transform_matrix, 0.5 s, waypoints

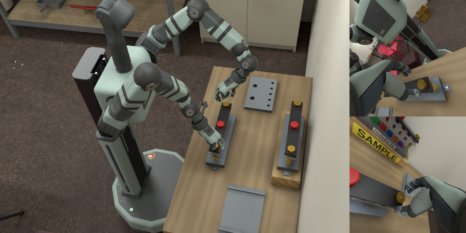R 435 -121 142, -1 0 -100, 91 -41 0, 46, tips 12 10 104, 20 69 105, 5 69 105, -8 34 55. L 436 107 179, 0 0 -100, 87 49 0, 45, tips 13 -11 104, 20 -68 105, 5 -69 105, -8 -34 55. Base. Camera 685 -955 1461, -27 56 -78, 95 28 -13
right matrix: 0.413 0.911 -0.005 0.435 0.911 -0.413 -0.002 -0.121 -0.004 -0.004 -1.000 0.142; gripper: 0.046; thumb: 0.012 0.010 0.104; index: 0.020 0.069 0.105; middle: 0.005 0.069 0.105; ring: -0.008 0.034 0.055
left matrix: -0.494 0.870 0.005 0.436 0.870 0.494 0.000 0.107 -0.002 0.004 -1.000 0.179; gripper: 0.045; thumb: 0.013 -0.011 0.104; index: 0.020 -0.068 0.105; middle: 0.005 -0.069 0.105; ring: -0.008 -0.034 0.055
base: 0.000 0.000 0.000

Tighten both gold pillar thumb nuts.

right matrix: 0.107 0.994 -0.005 0.452 0.994 -0.107 -0.003 -0.185 -0.004 -0.004 -1.000 0.177; ring: -0.008 0.034 0.056
left matrix: -0.738 0.675 0.004 0.450 0.675 0.738 0.000 0.157 -0.003 0.003 -1.000 0.195; gripper: 0.046; thumb: 0.013 -0.010 0.104; index: 0.020 -0.069 0.105
